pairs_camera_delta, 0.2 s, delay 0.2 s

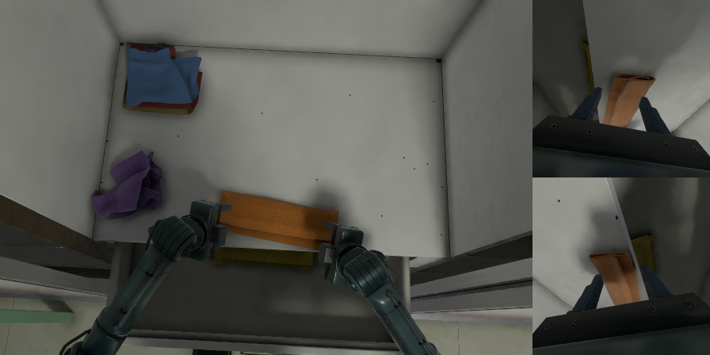R 131 140 1091, -20 -12 97, -18 98 9, 66. L -94 101 1097, 31 -2 95, 18 -98 -8, 66. Base. Camera 1916, 1 -27 -96

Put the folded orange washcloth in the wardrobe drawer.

R: position x=-1 y=+3 z=-1 rotation rx=-1.3 ry=-0.2 rz=-0.1 | L: position x=+0 y=+3 z=-1 rotation rx=-0.9 ry=-0.1 rz=+0.0 grip=+1 | base forward=+0 left=+0 turn_left=+0.0
